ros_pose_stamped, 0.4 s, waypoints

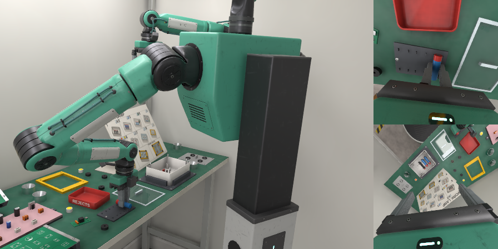R 548 75 498, 0 0 -100, 0 100 0, 110. L 332 259 23, 0 0 -100, 49 -87 0, 17. Base. Camera -769 688 635, 82 -51 -24, -52 -85 6
right_pose: {position: {x: 0.5476, y: 0.0746, z: 0.4981}, orientation: {x: 0.000, y: -1.000, z: 0.001, w: 0.001}}
right_gripper: {position: 0.1100}
left_pose: {position: {x: 0.3323, y: 0.2586, z: 0.0230}, orientation: {x: -0.968, y: -0.253, z: -0.001, w: 0.002}}
left_gripper: {position: 0.0170}
base: {forward: 0.0000, left: 0.0000, turn_left: 0.000}

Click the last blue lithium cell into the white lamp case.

right_pose: {position: {x: 0.5478, y: 0.0742, z: 0.4980}, orientation: {x: 0.000, y: -1.000, z: 0.001, w: 0.001}}
left_pose: {position: {x: 0.3527, y: 0.2346, z: 0.0930}, orientation: {x: -0.968, y: -0.252, z: -0.003, w: 0.000}}
left_gripper: {position: 0.0000}
base: {forward: 0.0000, left: -0.0002, turn_left: 0.000}
